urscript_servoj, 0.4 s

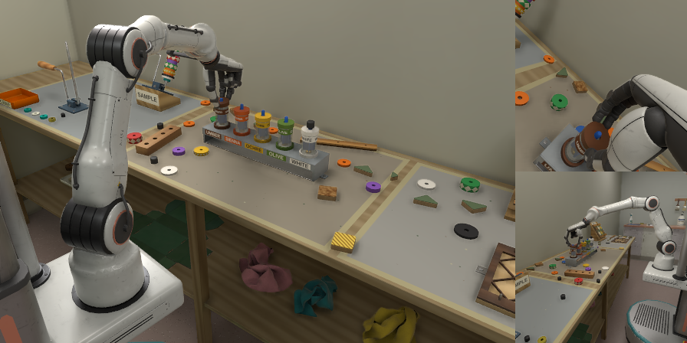R joints -27 21 84 -19 36 4, 717 339 969, 13 4 -99, 93 34 13, 46, tips 21 32 176, 34 99 178, 9 100 178, -14 60 80, -31 59 72. Torso joints 375. Base. Camera -250 -747 1518, 63 59 -50, 69 -73 1
servoj([-0.4746, 0.3678, 1.4696, -0.3286, 0.6201, 0.0715])
rq_move(169)
set_thumb([0.021, 0.032, 0.176])
set_index([0.034, 0.099, 0.178])
set_middle([0.009, 0.100, 0.178])
set_ring([-0.014, 0.060, 0.080])
set_little([-0.031, 0.059, 0.072])
set_torso([0.375])
set_base([0.000, 0.000, 0.0000])

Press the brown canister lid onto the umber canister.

servoj([-0.4679, 0.4575, 1.3203, -0.3250, 0.8290, -0.0456])
rq_move(197)
set_thumb([0.022, 0.050, 0.173])
set_index([0.033, 0.089, 0.176])
set_middle([0.009, 0.091, 0.175])
set_ring([-0.015, 0.060, 0.080])
set_little([-0.030, 0.059, 0.073])
set_base([0.000, 0.000, -0.0001])
